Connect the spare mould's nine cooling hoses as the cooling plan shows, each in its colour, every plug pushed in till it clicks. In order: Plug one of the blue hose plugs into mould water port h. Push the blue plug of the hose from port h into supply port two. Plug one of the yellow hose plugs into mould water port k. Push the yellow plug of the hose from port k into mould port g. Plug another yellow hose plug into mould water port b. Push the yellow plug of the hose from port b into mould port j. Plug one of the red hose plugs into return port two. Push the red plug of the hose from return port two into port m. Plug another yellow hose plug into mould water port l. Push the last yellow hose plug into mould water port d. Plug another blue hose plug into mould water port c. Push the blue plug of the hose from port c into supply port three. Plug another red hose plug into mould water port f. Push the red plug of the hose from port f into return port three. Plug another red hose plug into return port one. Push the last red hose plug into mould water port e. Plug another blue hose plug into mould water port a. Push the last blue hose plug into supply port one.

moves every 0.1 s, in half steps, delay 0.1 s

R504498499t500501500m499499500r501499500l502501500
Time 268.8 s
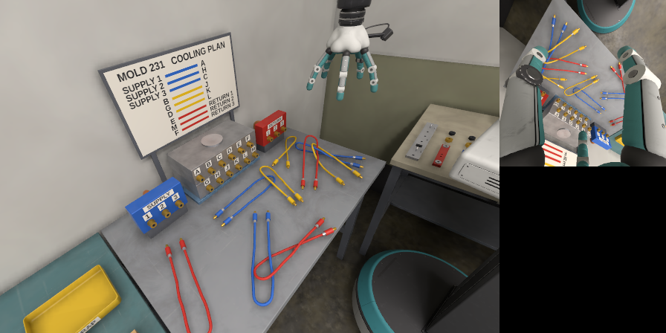C539 R564567421500600500418500443158t500410647i585472647m553573647r447573647l415472647e654480381

Rt500504500m497495501r503495501l506502501
Rt500526507m489485505r511485505l517506505
Rt500529507m489485505r511485505l518506505
Rt500529505m489485504r511485504l518506504
Rt500518501m489485502r511485502l518506502
Rt500511499m489485501r511485501l518506501
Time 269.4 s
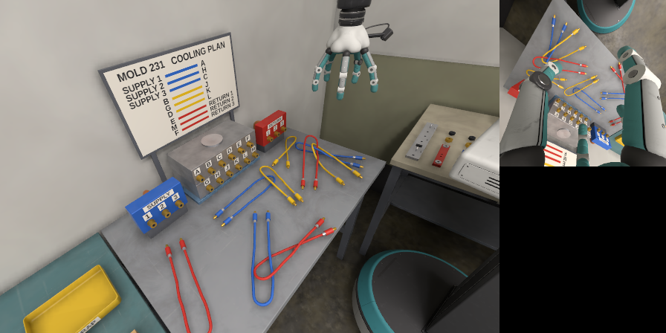C539 R564567421500600500418500443119t500439654i585472647m542557652r458557652l433478652e654480381

Rt500509498m489485500r511485500l518506500
Rt500508498m489485499r511485499l518506499
Rt500510497m489485498r511485498l517506498
Rt500511496m490487497r510487497l517505497
Rt500509496m493490497r507490497l517505496
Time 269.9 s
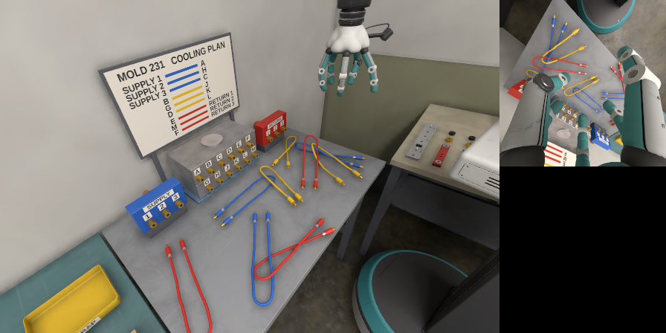C539 R564567421500600500418500443071t500456651i585472647m526535652r474535652l459487652e654480381

Rm495493497r505493497l516505495
Rt500502498m497495497r503495497l516505494
Rm498497498r502497498l515505493
Rl515505492
R506496499l514505491
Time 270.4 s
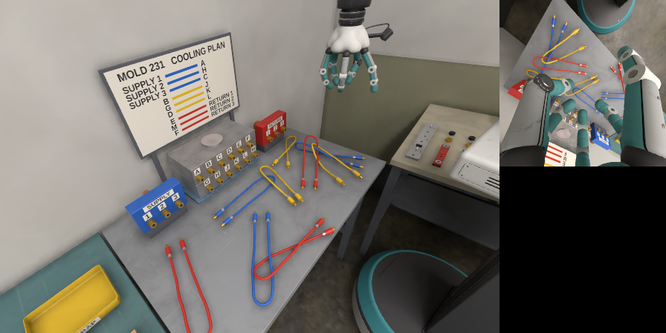C539 R564567421500600500418500443046t500465647i585472647m517524647r483524647l483494644e654480381

Rl514505490
Rl513504489
Rl512504489
Rl511504488
Rl511503488 B500501500
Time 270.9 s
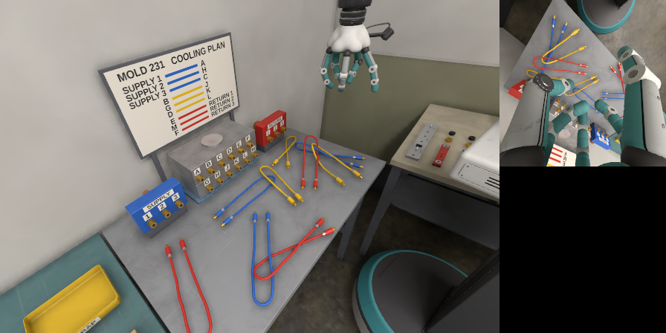C539 R564567421500600500418500443046t500465646i585472647m517523647r483523647l504501630e655480381

Rl510503487 B501506502
Rl509503487 B503515505
Rl508503486 B505525507
Rl505502489 B506534510
Rl503501491 B507542513
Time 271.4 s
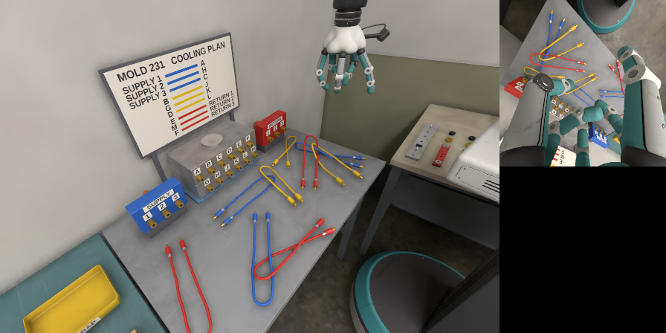C539 R558567417500600500419500442046t500465646i585472647m517523647r483523647l518506611e649480378

Rl501500493 B508550515
Rl500500494 B509556517
Rl500500494 B510561518
R502498500l500500494 B511564519
Rl499500494 B511565520
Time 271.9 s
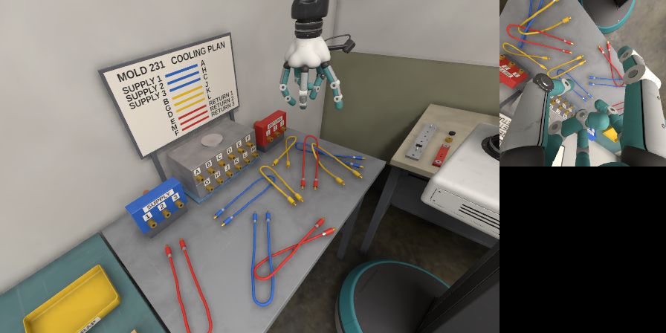C539 R533567399500600500422500437046t500465646i585472647m517523647r483523647l521507600e622480363

B510565520
B510564519
B510561518
B510556517
B509550516
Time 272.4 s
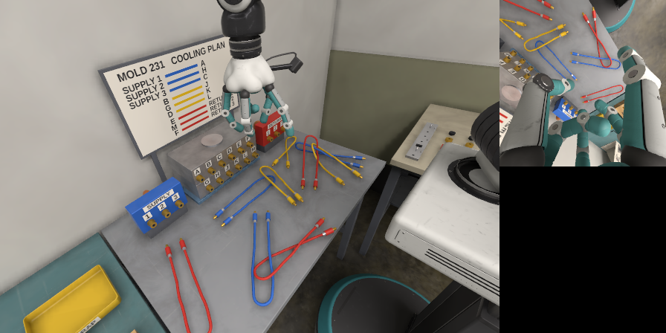C539 R495567368500600500427500431046t500465646i585472647m517523647r483523647l520507593e590480342

B507543513
B506535510
B504526508
B503516505
hold
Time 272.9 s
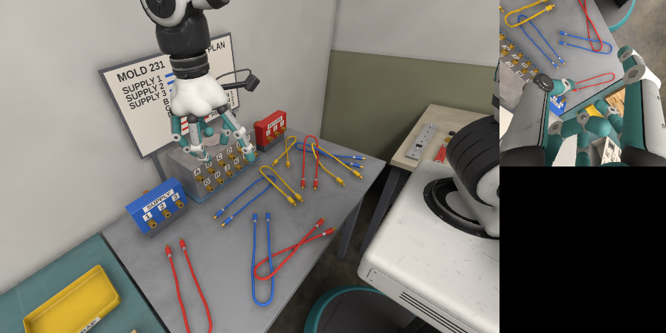C539 R474567350500600500431500428046t500465646i585472647m517523647r483523647l520507593e571480328

hold
hold
hold
hold
hold
